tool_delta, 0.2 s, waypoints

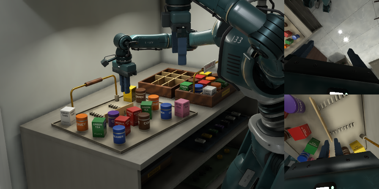R -92 666 1875, 0 100 1, -61 0 79, 17. L 88 339 1229, 0 100 0, 7 0 -100, 110. Base. Camera 776, -1 35 94, 100 3 0

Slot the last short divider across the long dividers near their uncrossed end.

R545483504500500483500 L500500500
